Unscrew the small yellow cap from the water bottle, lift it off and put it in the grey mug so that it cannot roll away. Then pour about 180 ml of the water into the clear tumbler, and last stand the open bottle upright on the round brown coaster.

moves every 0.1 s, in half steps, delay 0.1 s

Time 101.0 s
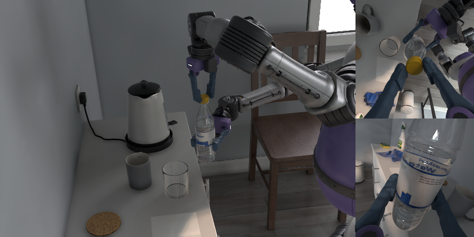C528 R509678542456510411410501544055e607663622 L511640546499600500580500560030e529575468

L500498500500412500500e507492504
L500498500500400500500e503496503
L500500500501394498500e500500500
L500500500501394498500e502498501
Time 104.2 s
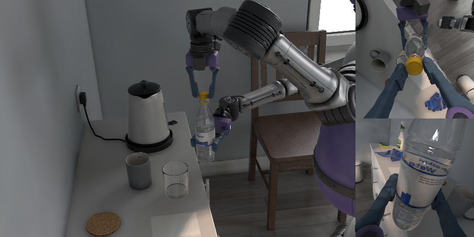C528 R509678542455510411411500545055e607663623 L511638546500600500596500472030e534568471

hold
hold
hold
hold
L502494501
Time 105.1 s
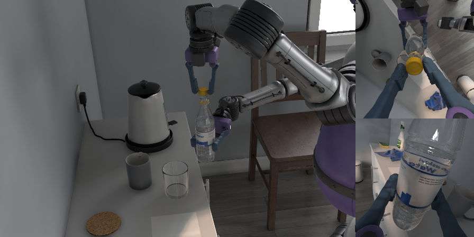C528 R509678542455510411411500545055e607663623 L510634546501600501596500472030e534568470

R500498500 L466472501522492486500
R500498500 L453482501530490481500e474548464
L445490500536486476500
L439498498539482473500
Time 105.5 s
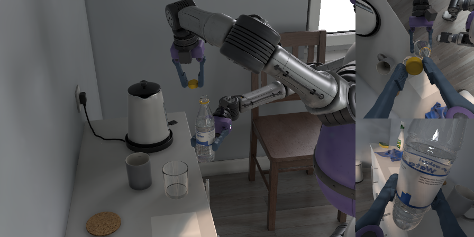C528 R509678542455510411411500545055e607663623 L502629546512597520597493478030e532574464

L439504498540480471500
L436516495540478471500
L432528494537476473500
L430546493530474474500
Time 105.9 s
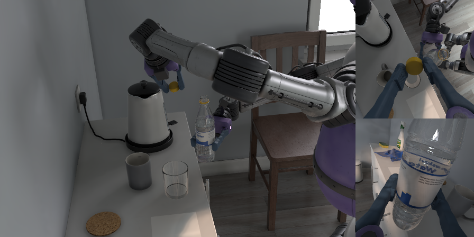C528 R509678542455510411411500545055e607663623 L488631545526582551596476489030e526587457

L430560495522470478500
L433574498513468486500
L438584502502468494500e483534507
L444590504492470504500
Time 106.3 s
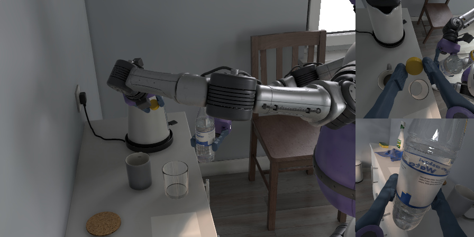C528 R509678542455510411411500545055e607663623 L473645544524570568593463506030e521597456

L447594505483470513500
L455590508473472522500
L463584508469476528500
L472572507471480530500
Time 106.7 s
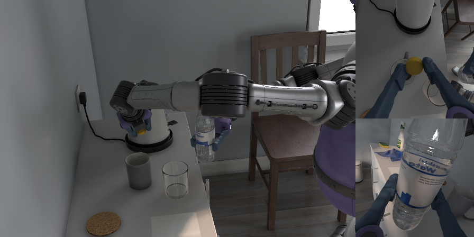C528 R509678542455510411411500545055e607663623 L461666545502580560592475530030e518599461

L480558504474484527500
L487538502480490521500
L493522502487494514500e500482530
L498510499e499492515
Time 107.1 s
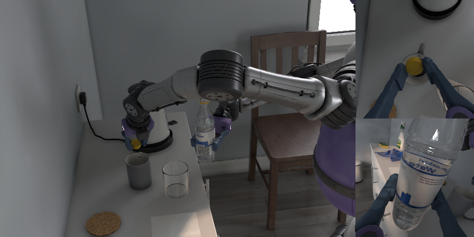C528 R509678542455510411411500545055e607663623 L457677546482588544591498542030e518592470

Le500496506
L502498501500500500500
hold
hold
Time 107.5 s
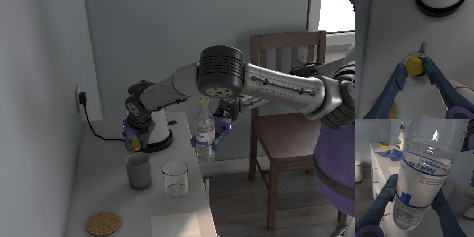C528 R509678542455510411411500545055e607663623 L457678546480588543590500543030e518591472

L500504500
L500508500
L500514500
L500518500
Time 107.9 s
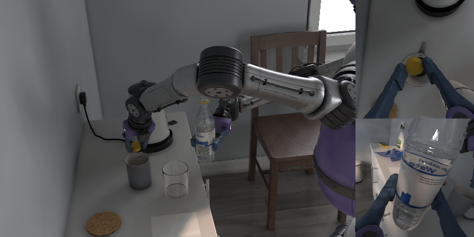C528 R509678542455510411411500545055e607663623 L457679546480588543590500543030e517591473

L500524500
L500528500
L500526500
L502522501
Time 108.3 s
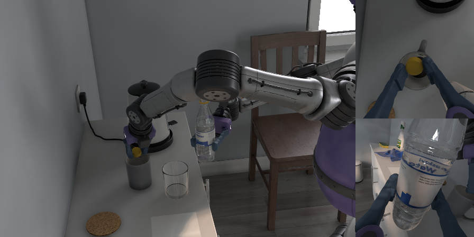C528 R509678542455510411411500545055e607663623 L457685546480588543590500543030e516594474

L500514500e496510501
L500512500500500500510e496510499
L501506498500500500506e498506499
Le500500500
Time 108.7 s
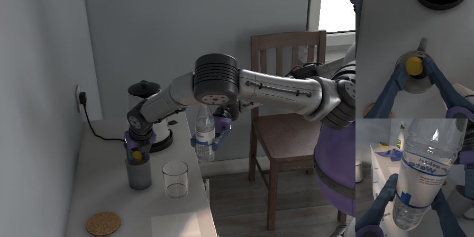C528 R509678542455510411411500545055e607663623 L457688546480588543590500543030e515596474

hold
hold
hold
L500494500
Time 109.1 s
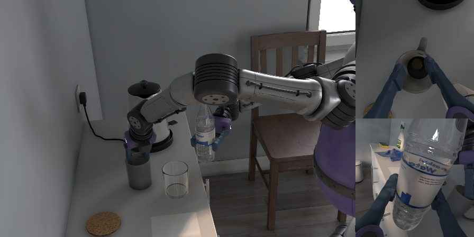C528 R509678542455510411411500545055e607663623 L457688546480588543590500543036e515596474

L503486499
L506474496
L511464491500502500500
L522452486504508499500
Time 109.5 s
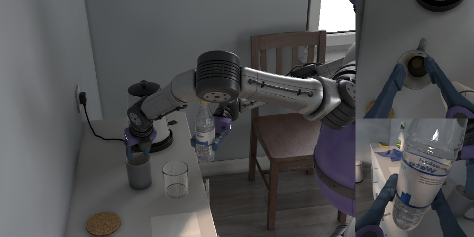C528 R509678542455510411411500545055e607663623 L458684545480588543590500543036e516594473

L532442481510516497540e522502431
L547440474517526493540e526526405
L560442468523534493540e531548392
L569448465530540493540e537574388
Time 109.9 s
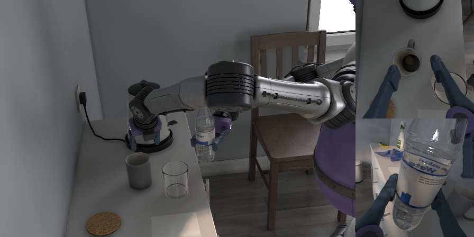C528 R509678542455510411411500545055e607663623 L466672540490584553596494528070e521594459

L576454458536544493524
L581462456542542495500
L586468458544538496500
L591480468547534499500
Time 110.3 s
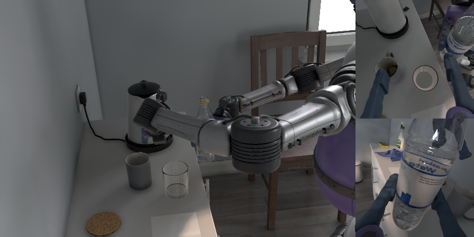C528 R509678542455510411411500545055e607663623 L483662531511566575599488495100e531614436

L591492481548528502500
L580504494543520504500
L566512506535514504500
L544514513525510502500
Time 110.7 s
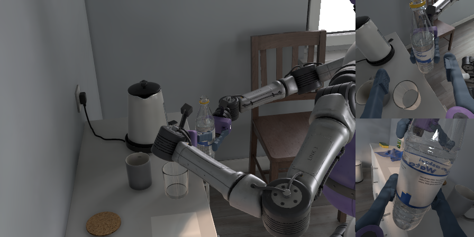C528 R509678542455510411411500545055e607663623 L501661529525539589597496474100e546647427

L525512513516506501500e515524501
L512506508
hold
hold
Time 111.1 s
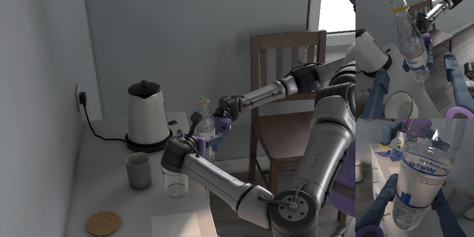C528 R509678542455510411411500545055e607663623 L506663531528530591596500471100e550654427

hold
L502502507
L506504515
L510508527
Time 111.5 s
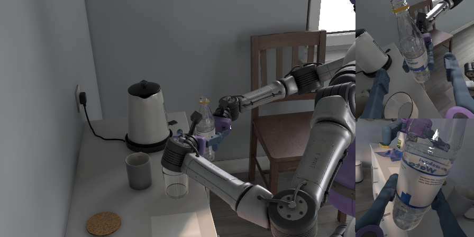C528 R509678542455510411411500545055e607663623 L507663532528530591596500471100e550654427

L512510538
L515510548
L518510553
L517508550
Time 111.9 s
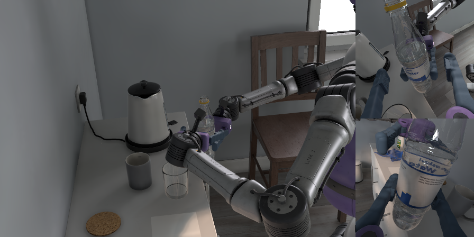C528 R509678542455510411411500545055e607663623 L510666541528530591596500470100e546652429

L513506543
L510502531
L508500520
L503500510
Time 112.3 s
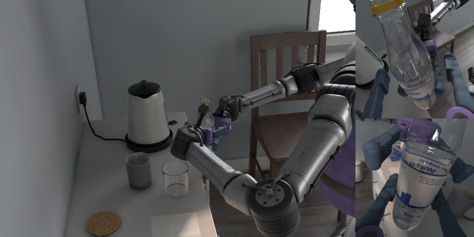C528 R509678542455510411411500545055e607663623 L512667550528530591596500470100e541651432

hold
hold
L500500500500500500460
L500500500500500500460
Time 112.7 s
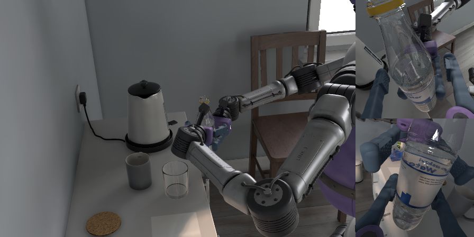C528 R509678542455510411411500545055e607663623 L512667550528530591596500471100e540651432

L500500500500500500460
L500500500500500500461
hold
hold
